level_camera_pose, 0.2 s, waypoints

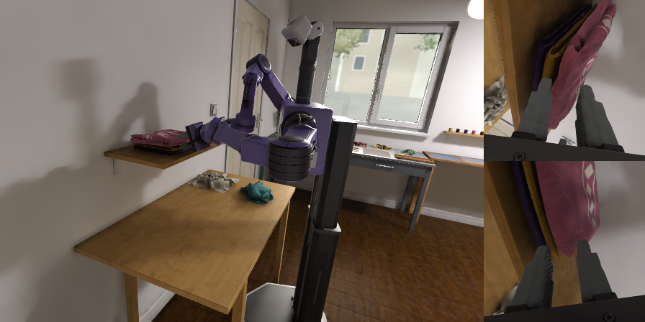R -154 234 1099, -86 38 34, -36 -92 14, 28. L -205 234 974, -66 35 67, -36 -92 14, 28. Base. Camera 638, 2 29 96, 100 -7 0
R462559525414538534464408514028 L449559494434535567464408514028 B500500500

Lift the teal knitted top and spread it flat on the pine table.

R467555523417545533458411517028 L454555491437541566459411517028
